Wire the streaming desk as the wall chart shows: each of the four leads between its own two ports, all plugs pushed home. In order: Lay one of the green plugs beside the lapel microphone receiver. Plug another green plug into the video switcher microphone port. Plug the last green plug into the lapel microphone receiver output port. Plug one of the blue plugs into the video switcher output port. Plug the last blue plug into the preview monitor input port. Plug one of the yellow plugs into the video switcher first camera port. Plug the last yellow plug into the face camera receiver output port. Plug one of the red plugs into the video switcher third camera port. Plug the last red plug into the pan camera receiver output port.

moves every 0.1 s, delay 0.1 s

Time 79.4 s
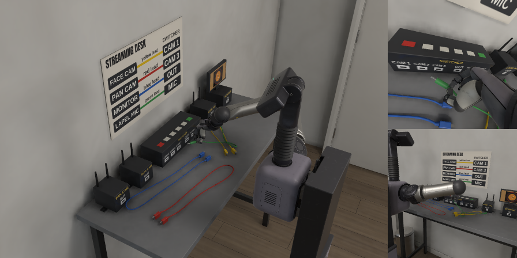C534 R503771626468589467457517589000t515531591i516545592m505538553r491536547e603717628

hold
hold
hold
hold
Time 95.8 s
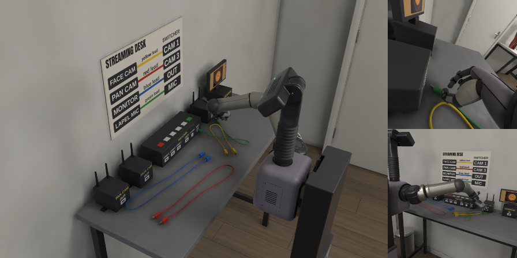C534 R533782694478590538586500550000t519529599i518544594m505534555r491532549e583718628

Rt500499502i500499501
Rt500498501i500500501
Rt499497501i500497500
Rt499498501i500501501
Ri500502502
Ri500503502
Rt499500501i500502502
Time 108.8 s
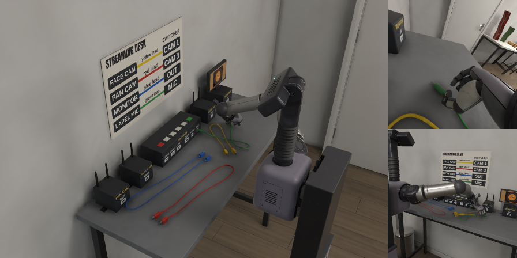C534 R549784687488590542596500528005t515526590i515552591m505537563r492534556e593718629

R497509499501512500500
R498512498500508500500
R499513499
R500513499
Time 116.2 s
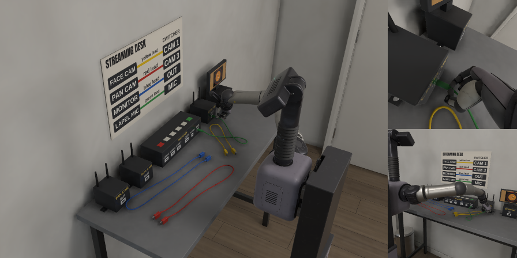C534 R530785699449586500556534575000t512532590i516545591m506538553r492536547e592721629

Rt502495501i499507501m499499506r500500506
Rt502495501i499506501r500499505
R499499499t502495501m500500502
Rt501498500i500501500m500500502r500499502
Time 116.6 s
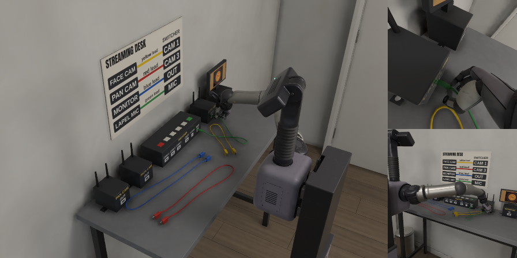C534 R530785699448586499556534575004t515527590i515552592m505536560r492535554e592721629

Rt499500500m500500502
Rt500501500
Rt500501500m500501501
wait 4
R501498499
hold
hold
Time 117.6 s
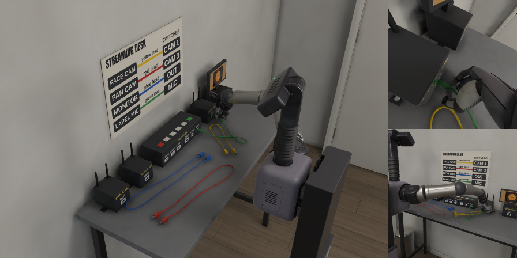C534 R530785699449586499556534575005t515527590i515552592m505537562r492534555e592721629

hold
R505491499t499495500i499504500
R512483499501499500500t499491500i499508500
R525473496504495498500
R535468492507490496500
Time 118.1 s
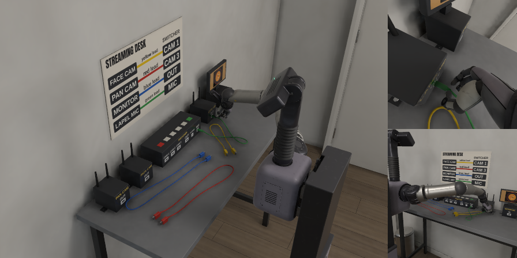C534 R532782699449586499556534576011t514523590i514556592m505537562r492534555e594720629

R538466485509489495500i500502500
R533468478510491494500
R516473468507502495500
R497478459504514497500
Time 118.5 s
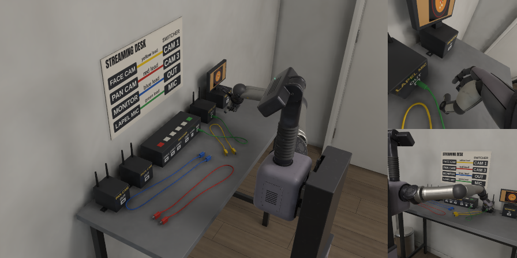C534 R544771695453588502549523584018t514518590i514561592m505537562r492534555e612722626

R481484451501525499500e489489502
R473489446499531500500
R469494443498534500500
R467497442497536501500
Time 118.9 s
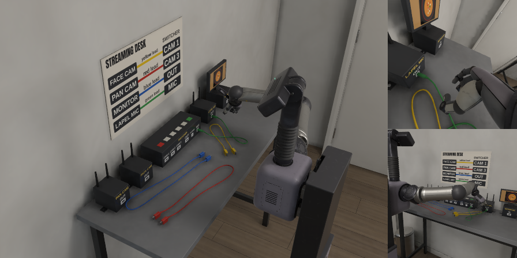C534 R540765678458589517571520568018t514518590i514561592m505537562r492534555e610718626

R466501441497536501500
R466504441497536501500
R466506441498536501500
R465508442498536502500
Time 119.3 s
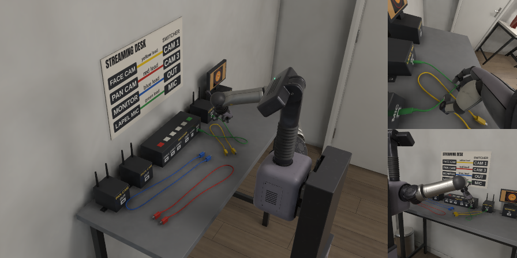C534 R530765661466589530590523536018t514518590i514561592m505537562r492534555e595710626

R465510441498536502500
R465513441498536503500
R466516442499536503500
R466519442499536503500
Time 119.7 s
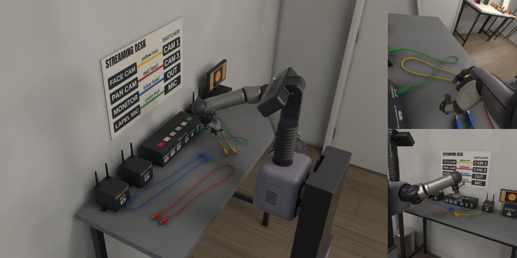C534 R518768642479589541596526494018t514518590i514561592m505537562r492534555e575706623

R466522442499535502500
R468522445499533502500
R478516461499523502500
R489508479
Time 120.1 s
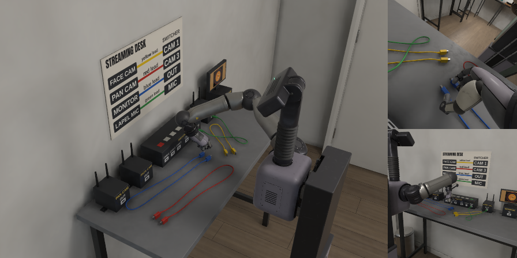C534 R507775623495588546585528455018t514518590i514561592m505537562r492534555e557709616

R497502493500504501500
hold
hold
hold
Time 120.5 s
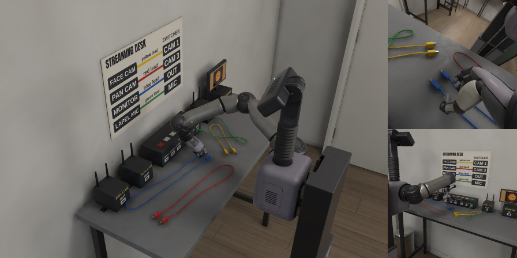C534 R504777618499588547579529446018t514518590i514561592m505537562r492534555e553711614

hold
Rt504507502i502496502m499498497r500499496
Rt505512501m499499495
Rt504512501i502496502
Rt502509500i502496501m500499496r500499497
Ri502496501m500498497r500499497
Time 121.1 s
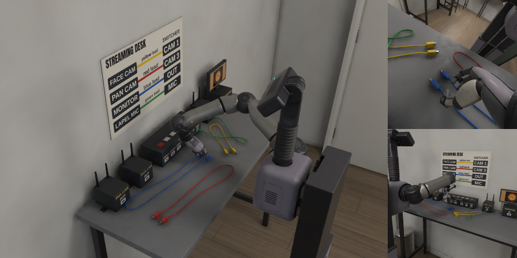C534 R504777618499588547579529446006t518528592i516557594m504536558r492533552e553711614

Rt500502501i501496501m500498497r500499498
Rt500500503i501496501
Rt500499504i500496501
Rt500498504i500496501
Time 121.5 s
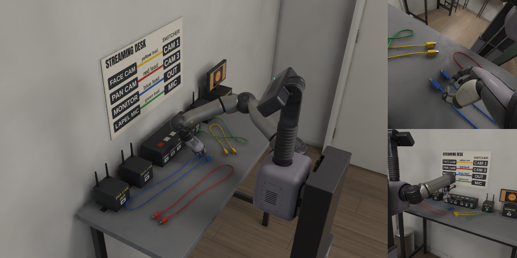C534 R504777618499589547579529446000t518533593i518552595m504534554r492532549e553711614

Rt499498504i499496501
Rt499498503i500496500
Rt499498503i500496500
Ri500498501
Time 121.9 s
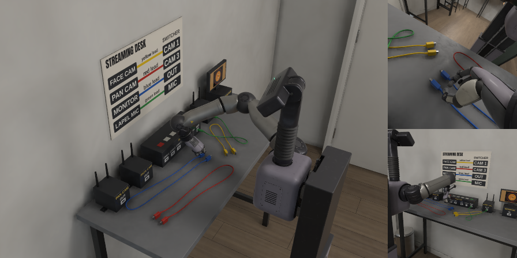C534 R504777618499589547579529446000t518530598i518547597m504534554r492532549e553711614

Rt499498502i500496500
Rt499498502i499500502
Ri500502502
Rt500498501i500503502
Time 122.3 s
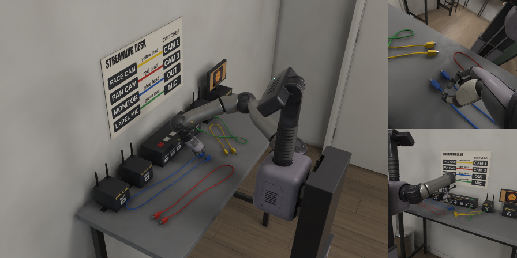C534 R504777618499589547579529446000t517527602i517544598m504534554r492532549e553711614

Rt500498502i500503502
Rt500497502
Rt499497502i500502502
Ri500502502
Ri500502502
Ri500503501
Ri500503501
Ri500502501
Ri500501501
Ri500501501
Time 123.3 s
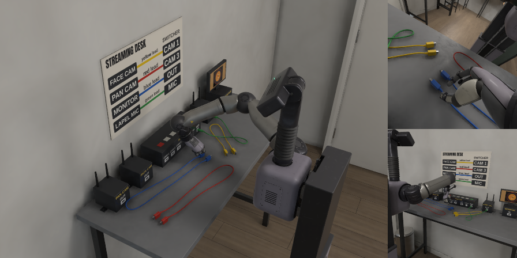C534 R504777618499589547579529446009t516523605i517555605m504534554r492532549e553711614

Ri500502501
Ri500502501
Ri500502501
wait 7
R505502504
R509506509
R511509512500499500500
R510510511e509508509
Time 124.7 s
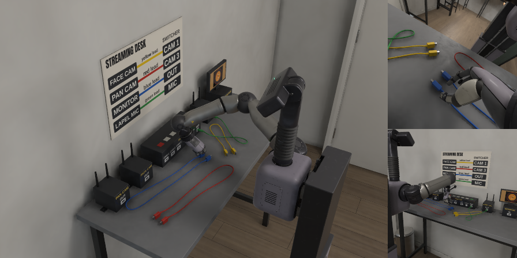C534 R505778620499588547579529446009t516523605i517556605m504534554r492532549e555711615

R507512507e506508507
R504513503
R502513500
R501512499500500500500
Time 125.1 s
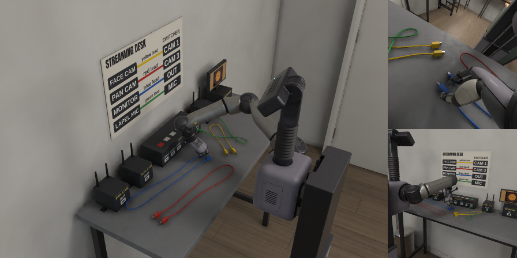C534 R508782623498589546580529447009t516523605i517556605m504534554r492532549e557714618

R500508499
hold
hold
hold
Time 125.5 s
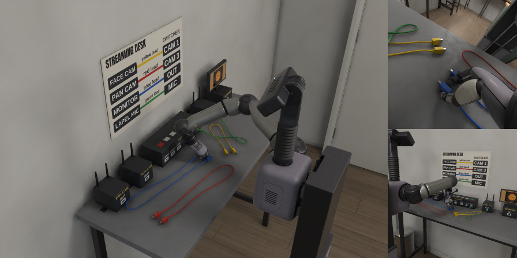C534 R508786623499589546580529447009t516523605i517556605m504534554r492532549e556715618

Rt500506500i500496500
Rt500508500i501496500
Rt500507500i501496500
Ri500496500
Rt500506500
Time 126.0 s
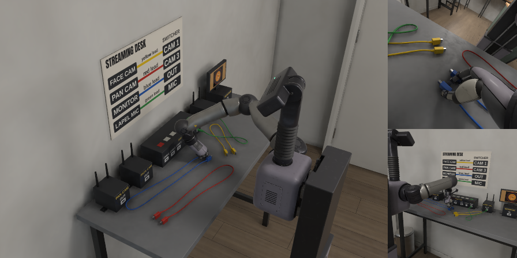C534 R508786623498589546580529447002t516528605i518552605m504534554r492532549e556715618

Rt500509499i499496500
Rt501511497
Rt500510497i500496500
Rt500506498
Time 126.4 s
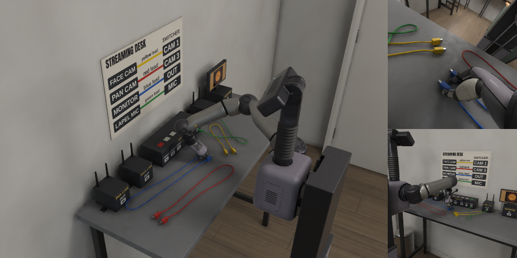C534 R508786623498589546580529447000t516532605i518553607m504534554r492532549e556715618

Rt499503498
hold
hold
hold
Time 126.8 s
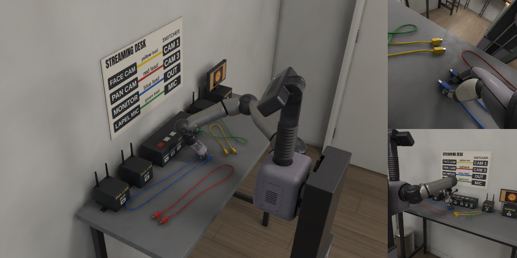C534 R508786623499589546580529447000t515531605i518552607m504534554r492532549e556715618

R501492499500497500500
R504485499500493500500
R509484498500484500500t501501500
R514489498500475500500t503500501
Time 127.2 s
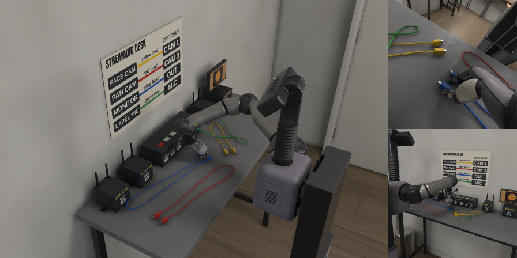C534 R509784623497589546581529450000t514531604i518552607m504534554r492532549e557714618

R517493498500468500500i500495499
R518495498500465500500t503503500
R518496498500465500500t502506499
R518496498500465500500t500509498i500496499
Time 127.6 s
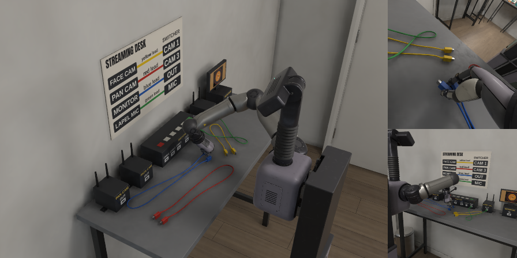C534 R513781623481589542594529480001t517529606i518551607m504534554r492532549e565709621

R518497498500465500500
R519498499500465500500
R518499499500465500500
R518500499500465499500
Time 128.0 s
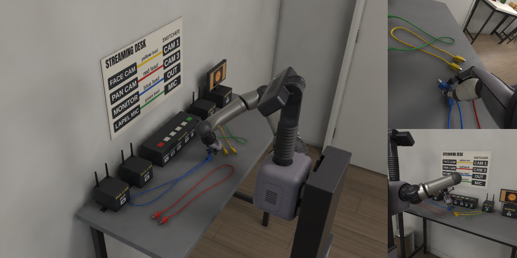C534 R519780622465589530593529521000t517531605i519552607m504534554r492532549e576707624

R517501499500464500500e542510508
R517502499500465500500e546515508
R517503499500465500500
R516503500501466500500
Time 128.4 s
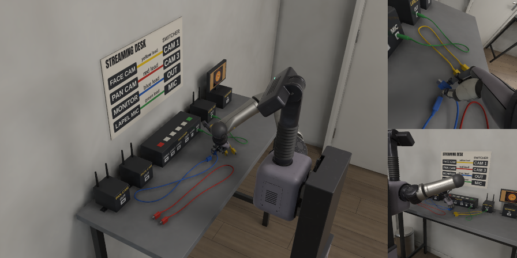C534 R526781622455589510572530563000t517532605i519552607m504534554r492532549e595712627

R514505499501469500500
R511507499500475500500
R507510499500484500500
R504512499500491500500
